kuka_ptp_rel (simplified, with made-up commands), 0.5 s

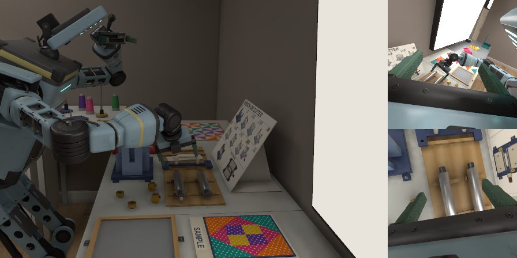R joints 97 52 -69 93 -86 66 -58, 588 -225 123, 23 50 -83, 96 -1 26, 110. L joints 108 47 -30 139 78 -57 -139, 373 73 516, 49 -87 -7, -87 -50 2, 110. Torso joints 407. Base. Camera 491 -1409 554, 12 96 -26, 99 -12 2

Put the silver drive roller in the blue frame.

R: PTP_REL {A1 0.89, A2 -0.13, A3 -1.62, A4 -0.80, A5 -1.02, A6 0.18, A7 -0.56}
L: PTP_REL {A1 0.04, A2 0.01, A3 0.03, A4 -0.02, A5 0.05, A6 -0.01, A7 -0.01}
